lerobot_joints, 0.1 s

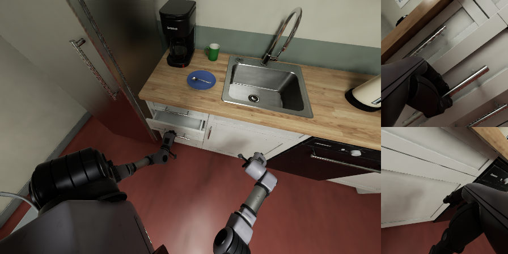R joints 28 -15 56 163 44 -167, 635 5 722, 7 7 -99, 100 -2 7, 96, tips 15 -12 123, 26 105 124, 5 106 125, -16 106 122, -40 102 103. L joints -20 19 63 -113 -42 152, 361 472 651, 53 44 -72, -57 -45 -69, 0, tips 15 -37 124, 21 -51 125, 5 -51 124, -11 -54 122, -29 -53 110. Torso joints 423. Base. Camera 200 53 1519, 30 40 -86, 80 -60 0
{"right_j1.pos": 28.2, "right_j2.pos": -15.0, "right_j3.pos": 56.1, "right_j4.pos": 162.7, "right_j5.pos": 44.2, "right_j6.pos": -167.4, "right_grip.pos": 100, "right_thumb_x.pos": 15.0, "right_thumb_y.pos": -12.0, "right_thumb_z.pos": 123.1, "right_index_x.pos": 25.9, "right_index_y.pos": 105.4, "right_index_z.pos": 124.4, "right_middle_x.pos": 5.0, "right_middle_y.pos": 106.3, "right_middle_z.pos": 125.3, "right_ring_x.pos": -16.1, "right_ring_y.pos": 106.2, "right_ring_z.pos": 121.7, "right_little_x.pos": -39.7, "right_little_y.pos": 102.0, "right_little_z.pos": 103.2, "left_j1.pos": -19.8, "left_j2.pos": 19.4, "left_j3.pos": 62.7, "left_j4.pos": -113.1, "left_j5.pos": -42.3, "left_j6.pos": 151.7, "left_grip.pos": 0, "left_thumb_x.pos": 14.8, "left_thumb_y.pos": -37.2, "left_thumb_z.pos": 123.5, "left_index_x.pos": 20.8, "left_index_y.pos": -51.1, "left_index_z.pos": 124.9, "left_middle_x.pos": 5.0, "left_middle_y.pos": -51.3, "left_middle_z.pos": 124.3, "left_ring_x.pos": -11.3, "left_ring_y.pos": -53.7, "left_ring_z.pos": 122.1, "left_little_x.pos": -29.4, "left_little_y.pos": -53.3, "left_little_z.pos": 109.8, "t1.pos": 422.8, "forward.pos": 0.0, "left.pos": 0.0, "turn_left.pos": 0.0}

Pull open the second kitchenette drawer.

{"right_j1.pos": 27.8, "right_j2.pos": -15.0, "right_j3.pos": 56.7, "right_j4.pos": 162.6, "right_j5.pos": 44.3, "right_j6.pos": -167.5, "right_grip.pos": 100, "right_thumb_x.pos": 15.0, "right_thumb_y.pos": -12.0, "right_thumb_z.pos": 123.1, "right_index_x.pos": 25.9, "right_index_y.pos": 105.4, "right_index_z.pos": 124.4, "right_middle_x.pos": 5.0, "right_middle_y.pos": 106.3, "right_middle_z.pos": 125.3, "right_ring_x.pos": -16.1, "right_ring_y.pos": 106.1, "right_ring_z.pos": 121.8, "right_little_x.pos": -39.7, "right_little_y.pos": 102.0, "right_little_z.pos": 103.2, "left_j1.pos": -26.7, "left_j2.pos": 16.1, "left_j3.pos": 68.1, "left_j4.pos": -115.3, "left_j5.pos": -46.2, "left_j6.pos": 152.0, "left_grip.pos": 0, "left_thumb_x.pos": 18.0, "left_thumb_y.pos": -62.4, "left_thumb_z.pos": 112.3, "left_index_x.pos": 19.8, "left_index_y.pos": -38.1, "left_index_z.pos": 118.8, "left_middle_x.pos": 5.0, "left_middle_y.pos": -46.8, "left_middle_z.pos": 121.3, "left_ring_x.pos": -11.4, "left_ring_y.pos": -49.0, "left_ring_z.pos": 120.0, "left_little_x.pos": -29.3, "left_little_y.pos": -49.3, "left_little_z.pos": 108.9, "t1.pos": 422.9, "forward.pos": 0.1, "left.pos": 0.1, "turn_left.pos": 0.0}
